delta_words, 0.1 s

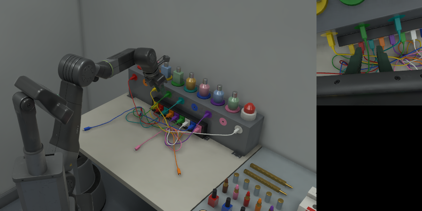R 35 896 1472, 32 91 26, 62 0 -78, 27. Base. Camera 1068, 1 55 83, 100 -2 0

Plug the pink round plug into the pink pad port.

R left 16 up 13 near 24 tipnear 1 cw 15 tipleft 1 B500500500
